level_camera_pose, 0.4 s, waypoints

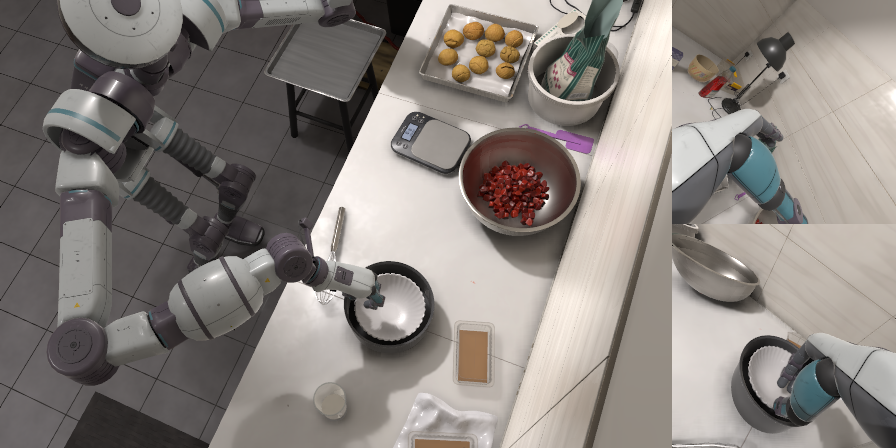R -82 1490 518, 9 100 -3, 96 -9 -25, 17, tips 21 39 153, 29 76 155, 6 76 155. L 121 1125 1149, 62 11 -78, -76 -17 -62, 119, tips 21 13 152, 30 -130 154, 6 -130 154. Camera 1581, -9 90 43, 100 9 0
R479873379509600497596491475017t500500500i500500500m500500500 L530781537562511422424483438119t500500500i500500500m500500500

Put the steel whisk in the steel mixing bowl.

R476860380527596492593472476015t500502500i501500500m499499500 L530781537562510422424483438119
